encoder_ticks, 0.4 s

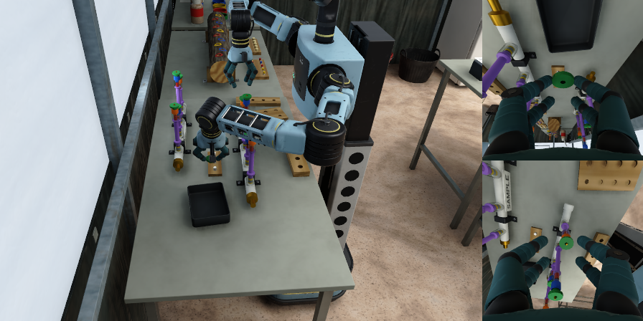R joints 110 42 -86 129 -67 91 73, 315 -84 269, -2 5 -100, -97 -25 0, 42, tips 19 -29 131, 19 29 131, -19 29 131, -19 -29 131. L joints 101 75 -102 112 -67 72 34, 434 236 182, 2 -43 -90, 100 1 2, 28, tips 19 23 131, 19 -22 131, -19 -20 130, -19 21 130. Torso joints 692. Base. Camera 442 1222 904, -8 -79 -61, -100 9 2
3296,2524,1071,3510,1287,3085,2883,42,19,-29,131,19,29,131,-19,29,131,-19,-29,131,3195,2898,891,3327,1281,2862,2435,28,19,23,131,19,-22,131,-19,-20,130,-19,21,130,692,0,0,2048

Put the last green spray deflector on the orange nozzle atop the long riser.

3319,2496,1075,3491,1300,3121,2894,42,19,-29,131,19,29,131,-19,29,131,-19,-29,131,3270,2973,984,3453,1403,3058,2331,12,19,17,130,19,-13,129,-19,-14,129,-19,15,129,692,0,0,2048
